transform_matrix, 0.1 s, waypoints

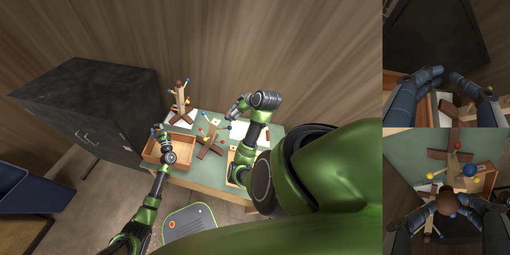R 471 -393 369, 36 33 -87, -71 70 -2, 30, tips 0 -22 144, 12 26 146, -12 24 146. L 639 16 227, 93 31 -21, 36 -59 72, 10, tips 0 14 145, 12 -13 147, -12 -14 147. Camera 102 -28 882, 56 -21 -80, -36 -93 0
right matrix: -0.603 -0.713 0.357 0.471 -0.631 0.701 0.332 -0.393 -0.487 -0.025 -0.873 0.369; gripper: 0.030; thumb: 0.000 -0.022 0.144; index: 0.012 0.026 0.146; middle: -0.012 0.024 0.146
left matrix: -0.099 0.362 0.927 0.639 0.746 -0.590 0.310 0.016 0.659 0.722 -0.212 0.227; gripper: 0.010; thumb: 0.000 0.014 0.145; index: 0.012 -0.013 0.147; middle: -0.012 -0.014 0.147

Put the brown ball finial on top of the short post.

right matrix: -0.512 -0.800 0.314 0.484 -0.703 0.600 0.382 -0.359 -0.493 -0.025 -0.870 0.380; gripper: 0.015; thumb: 0.000 0.008 0.130; index: 0.012 -0.002 0.135; middle: -0.012 -0.004 0.135
left gripper: 0.011; index: 0.012 -0.013 0.146
